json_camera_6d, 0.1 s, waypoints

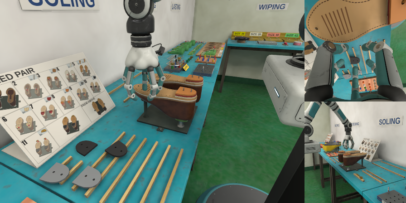R -29 -32 550, 2 88 48, -6 48 -87, 64, tips 0 -40 147, 38 -12 147, 23 32 147, -23 32 146, -38 -13 147. Base. Camera 1209, -1 -88 -48
{"arm": {"position": [-0.029, -0.032, 0.550], "rotation": [0.998, 0.014, -0.057, -0.056, 0.484, -0.873], "gripper": 0.064, "thumb": [0.000, -0.040, 0.147], "index": [0.038, -0.012, 0.147], "middle": [0.023, 0.032, 0.147], "ring": [-0.023, 0.032, 0.146], "little": [-0.038, -0.013, 0.147]}, "base": [0.000, 0.000, 0.000]}

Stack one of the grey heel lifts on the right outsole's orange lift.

{"arm": {"position": [-0.113, 0.032, 0.508], "rotation": [0.993, 0.055, -0.104, -0.117, 0.474, -0.873], "gripper": 0.064, "thumb": [0.000, -0.039, 0.147], "index": [0.037, -0.012, 0.147], "middle": [0.024, 0.033, 0.147], "ring": [-0.023, 0.032, 0.147], "little": [-0.037, -0.012, 0.147]}, "base": [-0.001, 0.000, 0.001]}
